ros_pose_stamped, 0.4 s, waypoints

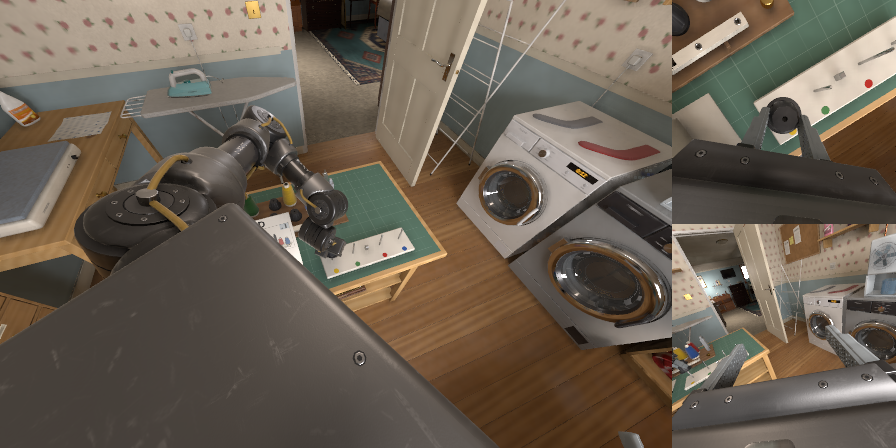R 371 -360 1135, 88 47 -7, 47 -88 0, 110. L 372 321 912, 34 12 -93, 32 -95 0, 40. Base. Head 43 54. Camera 103 50 1578, 43 40 -81, 68 -73 0
right_pose: {position: {x: 0.3709, y: -0.3596, z: 1.1347}, orientation: {x: -0.710, y: -0.176, z: -0.662, w: 0.165}}
right_gripper: {position: 0.1100}
left_pose: {position: {x: 0.3723, y: 0.3209, z: 0.9119}, orientation: {x: -0.970, y: -0.160, z: -0.183, w: 0.031}}
left_gripper: {position: 0.0400}
base: {forward: 0.0000, left: 0.0000, turn_left: 0.000}
head: {pan: 0.748, tilt: 0.945}

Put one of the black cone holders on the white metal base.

right_pose: {position: {x: 0.3709, y: -0.3597, z: 1.1347}, orientation: {x: -0.710, y: -0.176, z: -0.662, w: 0.165}}
left_pose: {position: {x: 0.3719, y: 0.3213, z: 0.8703}, orientation: {x: -0.970, y: -0.160, z: -0.183, w: 0.031}}
left_gripper: {position: 0.0261}
base: {forward: -0.0001, left: 0.0000, turn_left: 0.000}
head: {pan: 0.746, tilt: 0.945}
